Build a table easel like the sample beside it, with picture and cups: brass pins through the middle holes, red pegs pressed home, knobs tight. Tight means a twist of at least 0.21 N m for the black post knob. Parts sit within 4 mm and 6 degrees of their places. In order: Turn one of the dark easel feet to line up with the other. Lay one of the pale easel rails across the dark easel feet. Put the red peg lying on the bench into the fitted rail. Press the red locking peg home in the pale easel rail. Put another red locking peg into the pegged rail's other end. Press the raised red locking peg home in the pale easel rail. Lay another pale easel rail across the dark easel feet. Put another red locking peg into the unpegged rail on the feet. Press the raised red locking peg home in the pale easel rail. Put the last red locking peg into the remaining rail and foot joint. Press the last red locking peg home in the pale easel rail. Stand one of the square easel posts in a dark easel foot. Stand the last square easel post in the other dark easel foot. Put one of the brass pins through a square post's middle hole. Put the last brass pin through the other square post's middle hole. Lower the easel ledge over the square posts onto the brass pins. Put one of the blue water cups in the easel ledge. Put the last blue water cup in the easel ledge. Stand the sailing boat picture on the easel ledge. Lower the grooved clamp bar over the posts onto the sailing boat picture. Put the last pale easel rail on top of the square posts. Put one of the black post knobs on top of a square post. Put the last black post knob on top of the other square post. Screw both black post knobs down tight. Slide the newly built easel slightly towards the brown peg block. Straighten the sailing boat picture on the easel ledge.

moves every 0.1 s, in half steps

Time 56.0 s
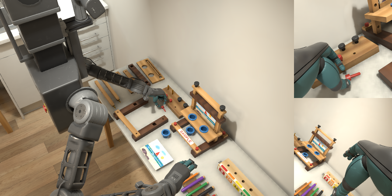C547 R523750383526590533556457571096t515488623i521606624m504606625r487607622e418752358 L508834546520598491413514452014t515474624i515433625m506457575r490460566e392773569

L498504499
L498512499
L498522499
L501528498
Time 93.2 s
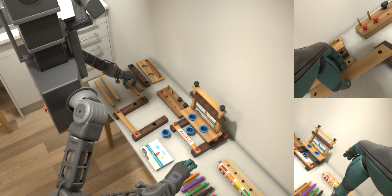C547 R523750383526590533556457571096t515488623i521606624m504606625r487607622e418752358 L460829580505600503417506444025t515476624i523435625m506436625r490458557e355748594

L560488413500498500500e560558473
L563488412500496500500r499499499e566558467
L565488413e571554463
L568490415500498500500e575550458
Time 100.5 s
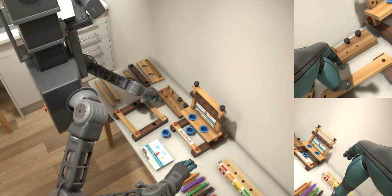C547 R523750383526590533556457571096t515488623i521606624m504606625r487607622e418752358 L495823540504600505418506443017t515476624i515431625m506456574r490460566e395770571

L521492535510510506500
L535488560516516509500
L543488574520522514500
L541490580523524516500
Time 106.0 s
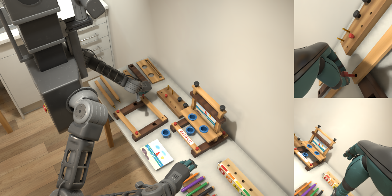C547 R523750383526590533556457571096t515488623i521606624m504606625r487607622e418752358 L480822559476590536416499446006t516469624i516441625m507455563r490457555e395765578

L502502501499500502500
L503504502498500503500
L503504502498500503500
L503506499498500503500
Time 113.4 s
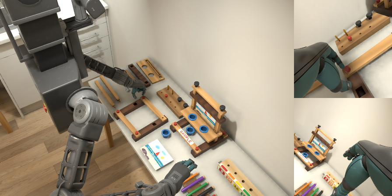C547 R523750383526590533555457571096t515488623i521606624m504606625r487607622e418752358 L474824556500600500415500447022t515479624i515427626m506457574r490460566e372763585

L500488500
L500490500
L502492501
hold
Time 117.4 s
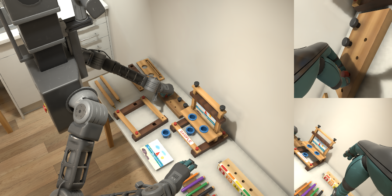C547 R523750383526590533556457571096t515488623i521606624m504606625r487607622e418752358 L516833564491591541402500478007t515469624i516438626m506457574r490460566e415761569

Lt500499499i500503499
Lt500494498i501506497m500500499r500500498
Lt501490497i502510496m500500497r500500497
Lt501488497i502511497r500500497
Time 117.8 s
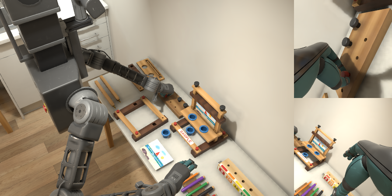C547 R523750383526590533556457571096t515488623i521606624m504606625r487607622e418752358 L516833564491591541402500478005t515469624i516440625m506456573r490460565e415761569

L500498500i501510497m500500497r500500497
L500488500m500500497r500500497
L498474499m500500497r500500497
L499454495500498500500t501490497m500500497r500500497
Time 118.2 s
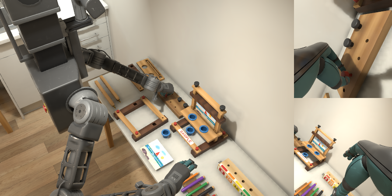C547 R523750383526590533556457571096t515488623i521606624m504606625r487607622e418752358 L516830564491591541402500478005t516468624i516440625m506456569r490460561e415761570

L497442485500496500500e503486515
L494452450500488500500m500500497r500499497e514494492
L491470413500480500500e528508461
L488486386500476500500m500500497
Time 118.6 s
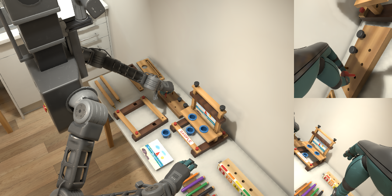C547 R523750383526590533555457571096t515488623i521606624m504606625r487607622e418752358 L515821554488591540404500470005t516468624i516440625m506456566r490459557e417760568

L486490385500474500500r500499499
L487490388501474503500
L486492390501476503500m500499498r500499499e538508420
L489500401500478500500e539494433
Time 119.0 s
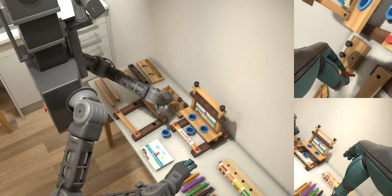C547 R523750383526590533556457571096t515488623i521606624m504606625r487607622e418752358 L511818530480591537411500454005t516468624i516440625m506456563r490458556e425763552

L491512421500482500500e538484448
L494518455500490500500e527484470
L498518483e513490489
L500514500e505496499
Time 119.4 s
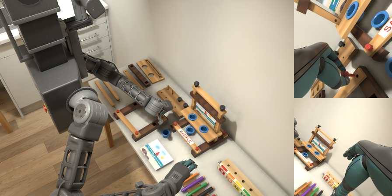C547 R523750383526590533556457571096t515488623i521606624m504606625r487607622e418752358 L510822519477591536416500446005t516468624i516440625m506455562r490458556e430761545

hold
hold
hold
hold
hold
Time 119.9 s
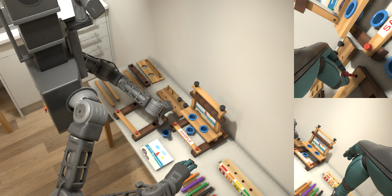C547 R523750383526590533556457571096t515488623i521606624m504606625r487607622e418752358 L510822519477591536416500446005t516468624i516440625m506455562r490458556e430760545

L499502502497500501500e503494506
L499502502495500501500e505490512
L499502502495500501500e505490512
L500504500e503494506
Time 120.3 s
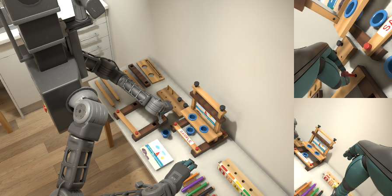C547 R523750383526590533555457571096t515488623i521606624m504606625r487607622e418752358 L510823519476592533416498446005t516468624i516440625m506455562r490458556e431759547

L500508500
L500510500
L500512500
L500510500
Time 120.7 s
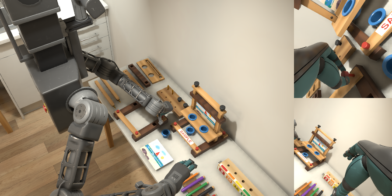C547 R523750383526590533556457571096t515488623i521606624m504606625r487607622e418752358 L510825519476592533416497446005t516468624i516440625m506455562r490458556e431759546

L502510501
L502510501
L503510499
L500512500
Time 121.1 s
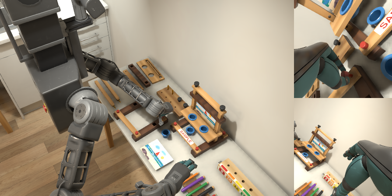C547 R523750383526590533556457571096t515488623i521606624m504606625r487607622e418752358 L510827519477592533416498446005t515468624i516440625m506455562r490458556e431759545

L498512499
L497512501
L500496500
hold
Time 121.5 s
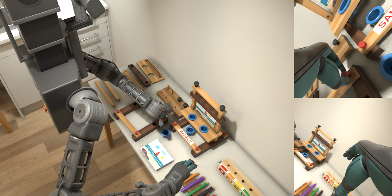C547 R523750383526590533556457571096t515488623i521606624m504606625r487607622e418752358 L510827519476592533416497446005t516468624i516440625m506455562r490458556e431760545

hold
hold
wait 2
L499498502t500495499i501505499
Lt499500500i500501500
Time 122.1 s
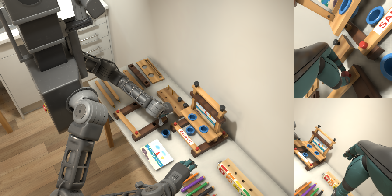C547 R523750383526590533556457571096t515488623i521606624m504606625r487607622e418752358 L510827519476592533416497446006t516468624i516440625m506455562r490458556e431760545

Lt500502500i500498500
Lt500504500i499496500
Lt500504500
Lt500502500i500496500m500500502r500501502
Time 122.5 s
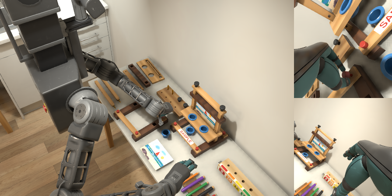C547 R523750383526590533556457571096t515488623i521606624m504606625r487607622e418752358 L510827519476592533416497446011t515472624i515436626m506455562r490458556e431760545

Lt500501500i500497500r500501505
Lt500501500m500500505r500501505
Lm500501508r500501506
Lr500501505
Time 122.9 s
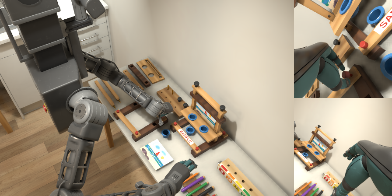C547 R523750383526590533556457571096t515488623i521606624m504606625r487607622e418752358 L510827519476592533416497446014t515473624i515433626m506456568r490459562e431760545

L500496500m500499504
L500486500m500500502r500500502
L498478499497496498500m500500502
L497474498489488491500e495498520
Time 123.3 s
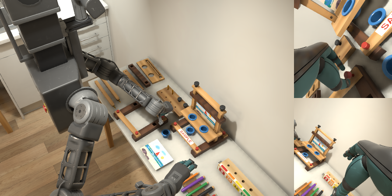C547 R523750383526590533556457571096t515488623i521606624m504606625r487607622e418752358 L510825519477592532416497446014t515473624i515433626m506456572r490460566e431759546

L492478498486482485500m500500502e494494529
L489488498482478480500e490500529
L487498495480476479500e480512523
L485502494479474481500
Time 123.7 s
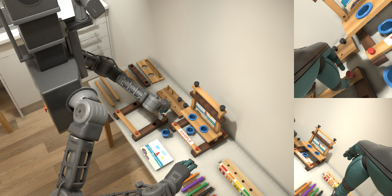C547 R523750383526590533555457571096t515488623i521606624m504606625r487607622e418752358 L508822518486598517425500434014t515473624i515433626m506456574r490460566e428760552

L488500493480474479500
L488500493480474479500
L489506496484480484500
L492514498491490492500
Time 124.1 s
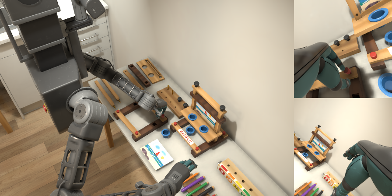C547 R523750383526590533556457571096t515488623i521606624m504606625r487607622e418752358 L506822516498600501438500421014t515473624i515433626m506456574r490460566e422765554

L497518501
L499518502
L496520500500500500500i500499500
L494524499
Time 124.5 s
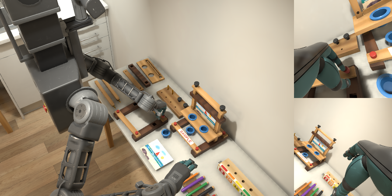C547 R523750383527590533555457571096t515488623i521606624m504606625r487607622e418752358 L506825516500600500439500421013t515473624i515435625m506456574r490460566e421766554

L491528499
L491528499i499497501
L493524500i499497501
L493522500i499497501
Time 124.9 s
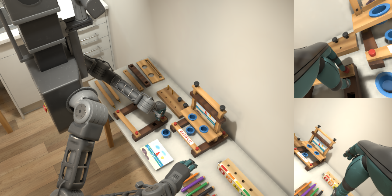C547 R523750383527590533555457571096t515488623i521606624m504606625r487607622e418752358 L506827516501600500439501421013t515473624i515435625m506456574r490460566e420766553

L491518499i499496501
L494508499i499495501
L496496500i499495501e507492504
L499480502
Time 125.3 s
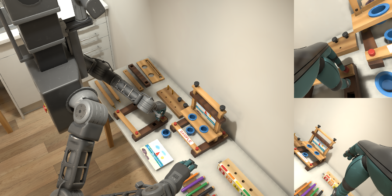C547 R523750383526590533556457571096t515488623i521606624m504606625r487607622e418752358 L506827515500600500439500421014t515473624i515432625m506456574r490460566e421766554

L502470504
L503472499i501501500
L501482498i501502500
hold
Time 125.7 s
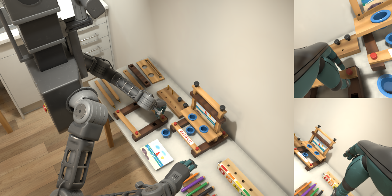C547 R523750383526590533556457571096t515488623i521606624m504606625r487607622e418752358 L506822516499600500439499421015t515473624i515431626m506456574r490460566e421765555

hold
hold
L497486498499498497500
L490472494499494495500
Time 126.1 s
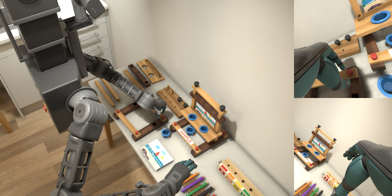C547 R523750383526590533556457571096t515488623i521606624m504606625r487607622e418752358 L506820515500600500440500420014t515473624i515432626m506456574r490460566e421765555

L470472480497486489500
L450480463497478482500
L438486455494472478500e470528487
L438488455495470476500e471528483
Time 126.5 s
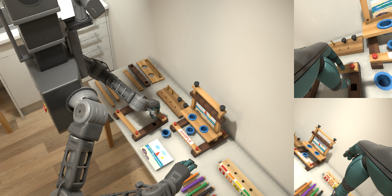C547 R523750383526590533556457571096t515488623i521606624m504606625r487607622e418752358 L497815509512599497452504412014t515473624i515432626m506456574r490460566e416769554

L440490456495470476500e469530477
L438496452495472476500e469530470
L438498452495472476500e468530467
L439502453495472476500e467528462
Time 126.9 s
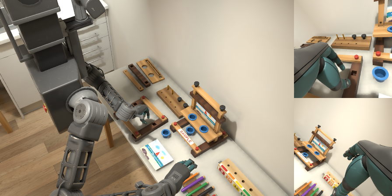C547 R523750383526590533556457571096t515488623i521606624m504606625r487607622e418752358 L485814499530595498472507404014t515473624i515432626m506456574r490460566e410775548

L439510453494470475500e460532453
L439520453494470475500e440538440
L439536453495472476500e419544425
L439550453495472476500e404540414
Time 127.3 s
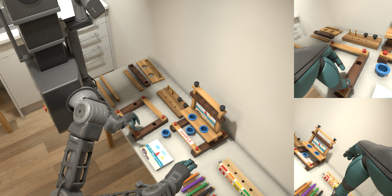C547 R523750383526590533556457571096t515488623i521606624m504606625r487607622e418752358 L473817489547588502494506400014t515473624i515432626m506456574r490460566e398783536

L440568456495472476500e400528409
L444580458495472476500e408514411
L456580468496476479500e440504428
L473568479497480482500
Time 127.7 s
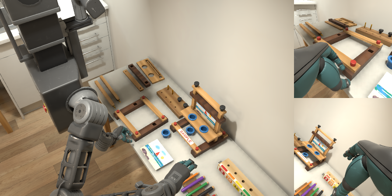C547 R523750383526591533556458571096t515488623i521606624m504606625r487607622e418752358 L462833481559580510515502401014t515473624i515432626m506456574r490460566e380787518

L496540495499488490500
L510514506
hold
L504500505
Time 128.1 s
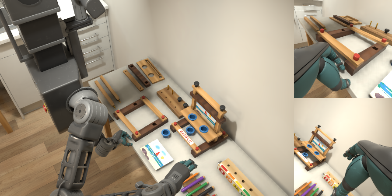C547 R523750383527590533556457571096t515488623i521606624m504606625r487607622e418752358 L462838481563577513520500402014t515473624i515432626m506456574r490460566e380786515

hold
hold
Lt500496500i500506500
hold
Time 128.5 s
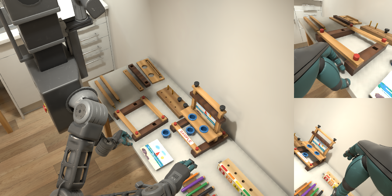C547 R523750383526590533556457571096t515488623i521606624m504606625r487607622e418752358 L462838481562577513520500402011t515472624i515435626m506456574r490460566e380786516

Lt500496500i500506499
Lt500497500i500504499
Lt500497500i500503500
Lt500501500i500499500
Lt500496499i501504499m500500499r500500499
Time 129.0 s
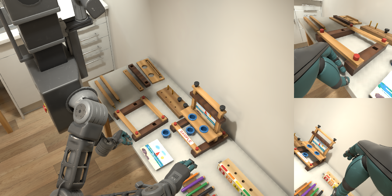C547 R523750383526590533556457571096t515488623i521606624m504606625r487607622e418752358 L462838481562577513520500402005t515468624i516440625m506456574r490460566e380786516

Lt500498500i500501500m500501500r500500501
Lt500497499i500503499r499500500
Lt500494498i501506498m500500497r500500498
Lt501490497i502510497m500500497r500500497
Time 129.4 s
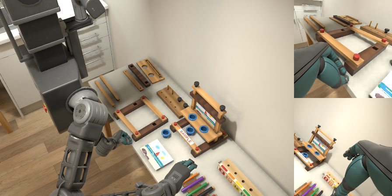C547 R523750383526590533556457571096t515488623i521606624m504606625r487607622e418752358 L462838481562577513520500402000t516462623i517446623m507457572r490460564e380786516

L502500501m500500497r500500497
L503500502t500496499m500500497r500500497
L506502506t499505502i498495502m500500503r500500503
L508502507t499506502i498492502
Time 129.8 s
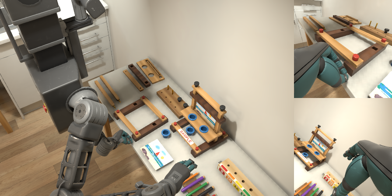C547 R523750383526590533556457571096t515488623i521606624m504606625r487607622e418752358 L463838482562577513520500402000t515462623i516446624m507457572r490460564e380786516

L509500508m500500502
L509500505m500500501
L507500504
hold
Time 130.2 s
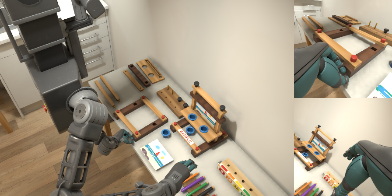C547 R523750383526590533556457571096t515488623i521606624m504606625r487607622e418752358 L465838483562577513520500402002t515466624i516441625m507457574r490460566e381786516

hold
L502500501
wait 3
L500500500499502497500
L502500501
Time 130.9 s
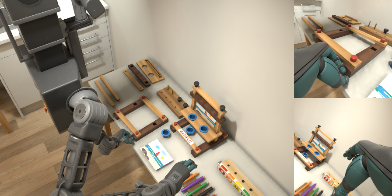C547 R523750383526590533556457571096t515488623i521606624m504606625r487607622e418752358 L465838483563577512519500402002t515466624i516441625m507457574r490460566e381786517

L501500503
hold
hold
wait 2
L494498494
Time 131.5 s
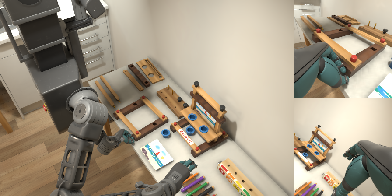C547 R523750383526590533556457571096t515488623i521606624m504606625r487607622e418752358 L465838483563576512519500402002t515466624i516441625m507457574r490460566e381786517

L487494490
L474486485
L468478484
L470478487
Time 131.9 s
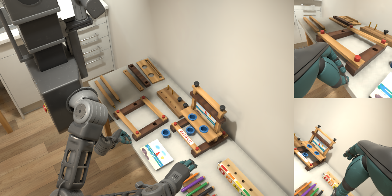C547 R523750383526590533556457571096t515488623i521606624m504606625r487607622e418752358 L460835480563577512519500402002t515466624i516441625m507457574r490460566e378787516

L481482493
hold
hold
L500500500
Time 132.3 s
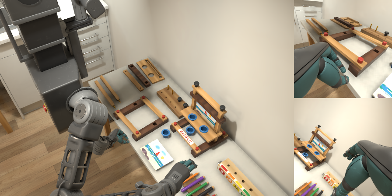C547 R523750383526590533556457571096t515488623i521606624m504606625r487607622e418752358 L458833480563576512519500402002t515466624i516441625m507457574r490460566e376787517

hold
hold
Lt500505502i500494502m499500504
Lt500518503i500484503m498495523
Lt500534501i502472502m498473543
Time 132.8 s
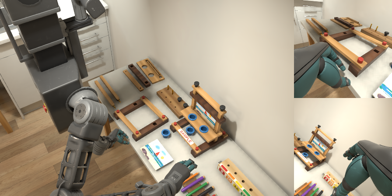C547 R523750383526590533556457571096t515488623i521606624m504606625r487607622e418752358 L458833480563576512519500402020t515477627i516429628m504455591r490460566e376787517

Lt500538498i505466499m501448544
Lt501527496i504478498m502450525
Lt500515497i503488498m501469507
Li504491497m500483499
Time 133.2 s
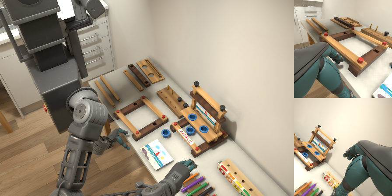C547 R523750383526590533556457571096t515488623i521606624m504606625r487607622e418752358 L458833480563576512519500402095t515511623i521402627m506401626r490460566e376787517

hold
Lt500497501i502498499m500503499
L493494512500504500500t500485501i501509499m500512500
L484488532499510502500t500485501i500508499m500513500e461504535
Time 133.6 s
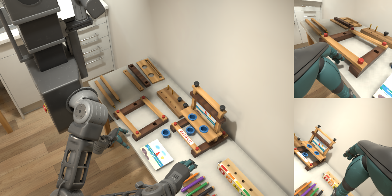C547 R523750383526590533555457571096t515488623i521606624m504606625r487607622e418752358 L457832481563577511517500401082t515502625i524406627m506404625r490460566e375787518

L467482560499520502500t500488500i500507499m500512500e422502558
L453474584499526502500t500490499i500510499m500512500e397494585
L447468599499532502500t500487500i500512500m500512500e390480605
L449466602501534503500t500487500i500511500m500512500e407466624
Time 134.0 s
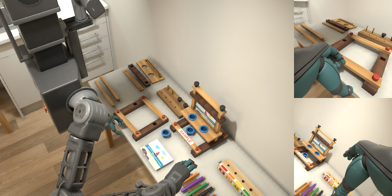C547 R523750383526590533555457571096t515488623i521606624m504606625r487607622e418752358 L447826498562578497497498400053t515487624i524418625m506420625r490460566e356785534

L458470596504536505500t500498500i500504500m500503500e434456628
L469478588509536508500t500496500i500502500m500501500r500500499e456448623
L477488579513534510500i500505500m500504500r501500500e471448606
L484494572516532512500r500500501e481448591
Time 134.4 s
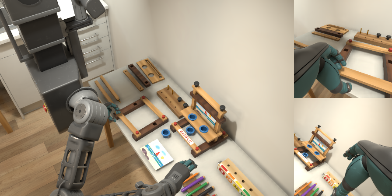C547 R523750383526590533555457571096t515488623i521606624m504606625r487607622e418752358 L440822516555583487471504404043t515482624i523424625m506425625r490460566e345775560

L490500564518532513500t500496500i500505500r500500501e489452577
L496502558518532513500i500501500m500501500e495452569
L498506555520532514500t500499500i500502500
L501506554522530513500t500498500i500502500m500502500r500500499
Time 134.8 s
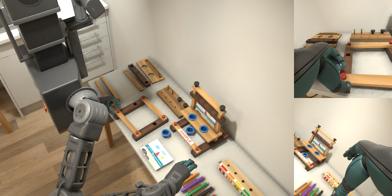C547 R523750383526590533556457571096t515488623i521606624m504606625r487607622e418752358 L439823528543589488449513415037t515480624i523427625m506427625r490460566e343765575

L500508556521530512500t500499500i500501500m500501500
L497508561520530514500
L494510573519532516500m500499500
L490510584516532516500r500500501
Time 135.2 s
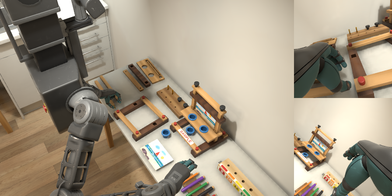C547 R523750383526590533556457571096t515488623i521606624m504606625r487607622e418752358 L438825542531595492429517431036t515479624i523428625m506428625r490460566e343754585

L480510597510528515500
L473508605504522514500
L469506609499514513500
L466504610493510512500
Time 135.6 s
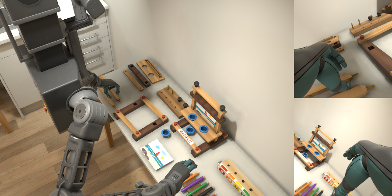C547 R523750383526590533555457571096t515488623i521606624m504606625r487607622e418752358 L432827564520597490419511443036t515479624i523428625m506427625r490460566e338735595

L462504608491508511500
L462504608492506509500
L467514596492506509500
L473522582493506508500
